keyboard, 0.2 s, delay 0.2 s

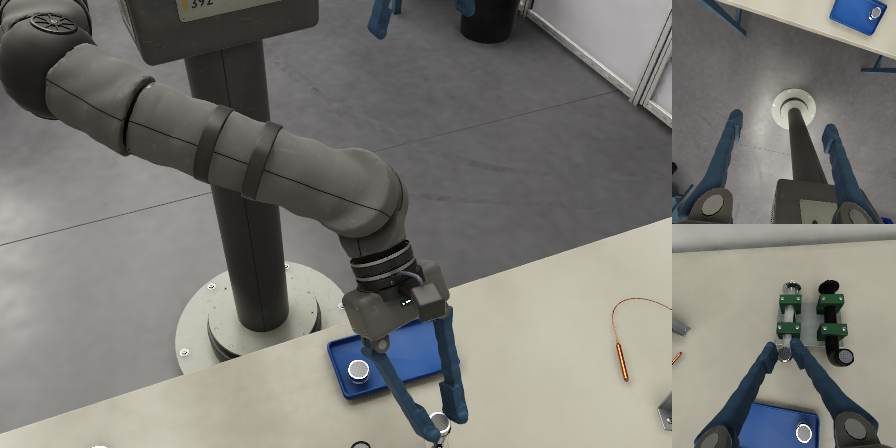R 108 594 288, 34 76 -55, -84 0 -54, 21. L 116 387 762, 0 100 0, -89 0 -45, 124. Camera 698, 0 72 69, 100 0 0

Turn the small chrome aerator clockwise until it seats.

R> x9
